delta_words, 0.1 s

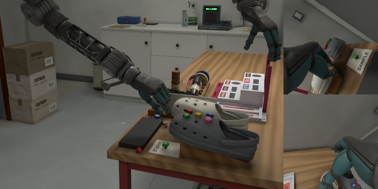R 373 192 999, 4 99 14, 51 10 -86, 96, tips 15 -12 123, 21 106 124, 4 106 125, -13 107 122. L 68 376 965, 52 85 5, -61 34 72, 4, tips 15 -34 125, 16 -61 126, 6 -44 68, -10 -41 61. Base. Camera 476, 0 32 95, 100 0 0

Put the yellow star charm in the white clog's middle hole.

R right 0 tipaway 0 L left 4 up 17 tipnear 5 ccw 8 tipleft 3 close 4t501495498i501505499m500500501r500500500 B500500500
